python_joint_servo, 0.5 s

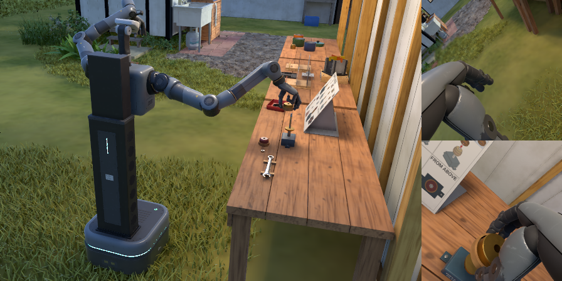R joints -28 70 68 76 41 -90 28, 175 -865 1046, 0 -1 -100, 18 -98 1, 50, tips 16 13 124, 26 79 125, 6 80 125, -13 42 57. L joints 98 70 -50 101 85 -99 52, 577 183 1253, 0 0 -100, -100 -1 0, 96, tips 17 13 122, 29 -106 123, 6 -107 125, -18 -107 121. Torso joints 567. Base. Camera -1837 -1078 1719, 87 27 -41, 31 -95 4
right.servo_j([-0.486, 1.229, 1.178, 1.319, 0.712, -1.568, 0.493])
right.gripper.move(0.050)
right.move_thumb(0.016, 0.013, 0.124)
right.move_index(0.026, 0.079, 0.125)
right.move_middle(0.006, 0.080, 0.125)
right.move_ring(-0.013, 0.042, 0.057)
left.servo_j([1.707, 1.225, -0.869, 1.755, 1.489, -1.721, 0.912])
left.gripper.move(0.096)
left.move_thumb(0.017, 0.013, 0.122)
left.move_index(0.029, -0.106, 0.123)
left.move_middle(0.006, -0.107, 0.125)
left.move_ring(-0.018, -0.107, 0.121)
torso.move(0.567)
base.move(0.000, 0.000, 0.000)

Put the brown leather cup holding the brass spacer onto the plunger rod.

right.servo_j([-0.489, 1.268, 1.188, 1.196, 0.719, -1.506, 0.423])
right.gripper.move(0.035)
right.move_thumb(0.018, 0.032, 0.121)
right.move_index(0.026, 0.069, 0.123)
right.move_middle(0.006, 0.069, 0.122)
right.move_ring(-0.013, 0.041, 0.057)
left.servo_j([1.705, 1.227, -0.869, 1.756, 1.490, -1.720, 0.911])
